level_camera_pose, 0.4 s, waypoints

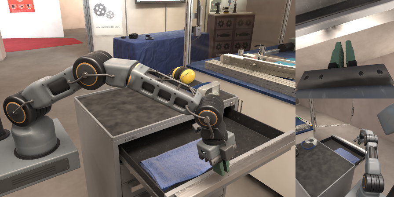R 203 473 583, 25 97 0, 83 -21 52, 9. Camera 1452, -1 40 92, 100 2 0
R551618396525597500583479552009

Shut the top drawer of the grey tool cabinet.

R554630389527596505582475552000
